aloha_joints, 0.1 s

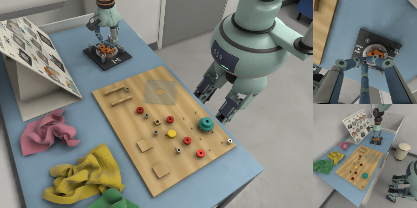R joints 24 36 95 4 43 63, 476 -214 82, 0 0 -100, 1 -100 0, 8, tips 0 -12 146, 11 6 146, -11 6 146. Torso joints 289. Base. Camera 740 479 606, -38 -52 -77, -85 53 6
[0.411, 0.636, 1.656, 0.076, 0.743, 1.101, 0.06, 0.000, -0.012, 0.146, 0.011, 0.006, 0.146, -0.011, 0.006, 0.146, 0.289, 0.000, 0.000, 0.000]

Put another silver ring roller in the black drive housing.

[0.415, 0.665, 1.657, 0.071, 0.712, 1.098, 0.00, 0.000, -0.009, 0.145, 0.006, 0.004, 0.144, -0.007, 0.003, 0.144, 0.289, 0.000, 0.000, 0.000]
